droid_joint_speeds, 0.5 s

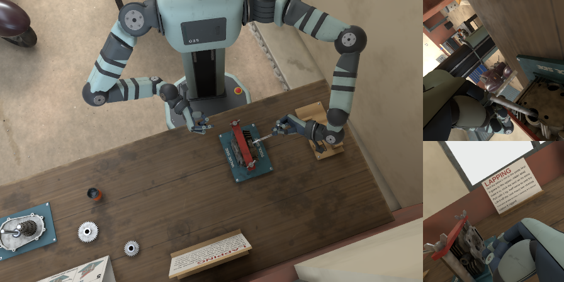R joints 50 44 56 131 -68 25 -70, 379 -15 100, 28 94 -17, 96 -29 -1, 0, tips 17 37 67, 15 40 104, 5 37 62, -8 34 55. L joints 108 50 42 82 27 -83 121, 447 197 141, 18 -94 -29, 96 11 24, 0, tips 12 -52 97, 18 -36 103, 4 -24 95, -9 -37 47. Torso joints 770. Base. Camera 834 -45 1335, -31 2 -95, 13 99 -2

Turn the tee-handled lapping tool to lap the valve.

[0.00, 0.00, 0.00, 0.00, 0.00, 0.00, -0.01, 1.00, 0.000, 0.000, 0.000, 0.000, 0.000, 0.000, 0.000, 0.000, 0.000, 0.000, 0.000, 0.000, 0.94, 0.15, -0.74, 0.98, -0.11, 1.41, -1.33, 1.00, 0.000, 0.000, 0.000, 0.000, 0.000, 0.000, 0.000, 0.000, 0.000, 0.000, 0.000, 0.000, 0.000, 0.000, 0.000, 0.000]
